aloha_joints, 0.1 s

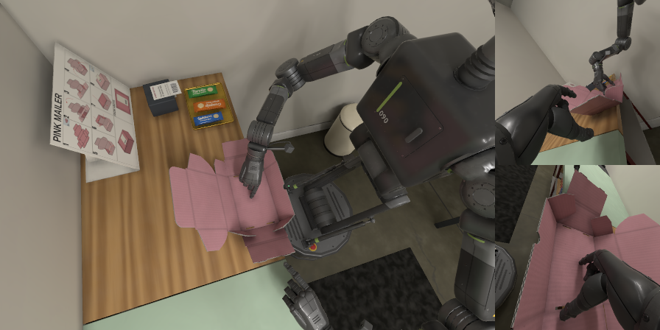R joints 31 32 -53 103 49 -65 -12, 395 -74 820, -4 -8 -100, 47 88 -9, 70, tips 15 -12 123, 15 102 125, 6 44 75, -10 40 66, -22 39 59. L joints 9 52 -17 79 138 -71 -99, 398 274 902, 19 -68 -71, -19 68 -71, 47, tips 22 -12 127, 19 -106 124, 7 -41 70, -9 -38 62, -22 -38 56. Torso joints 360. Base. Camera 561 227 1665, -17 -40 -90, -96 29 6
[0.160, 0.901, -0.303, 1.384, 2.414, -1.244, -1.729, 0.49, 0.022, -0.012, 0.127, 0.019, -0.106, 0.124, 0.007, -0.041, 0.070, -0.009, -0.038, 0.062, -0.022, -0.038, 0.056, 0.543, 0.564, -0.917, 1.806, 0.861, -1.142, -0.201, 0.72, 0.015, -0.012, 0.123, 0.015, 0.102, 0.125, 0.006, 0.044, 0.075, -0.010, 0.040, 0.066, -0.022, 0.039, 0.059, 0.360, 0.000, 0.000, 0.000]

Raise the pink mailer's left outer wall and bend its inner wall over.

[0.162, 0.901, -0.304, 1.383, 2.414, -1.244, -1.728, 0.72, 0.015, 0.010, 0.123, 0.015, -0.106, 0.124, 0.007, -0.043, 0.074, -0.010, -0.040, 0.066, -0.021, -0.039, 0.059, 0.549, 0.550, -0.938, 1.780, 0.846, -1.175, -0.194, 0.57, 0.015, -0.012, 0.123, 0.018, 0.092, 0.127, 0.006, 0.044, 0.075, -0.010, 0.040, 0.066, -0.021, 0.039, 0.060, 0.359, 0.000, 0.000, 0.000]
